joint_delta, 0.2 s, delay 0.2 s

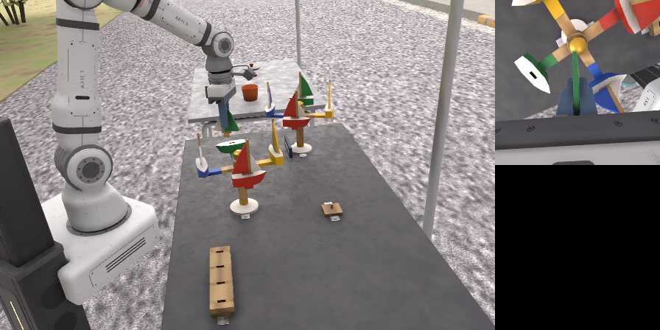R joints 21 8 118 -2 56 -128, 437 -152 284, -4 -1 -100, -95 -30 4, 5. Torso joints 533. Base. Camera -477 -873 737, 72 52 -46, 55 -83 -9

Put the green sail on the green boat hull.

R417595421497481322495 B500500500
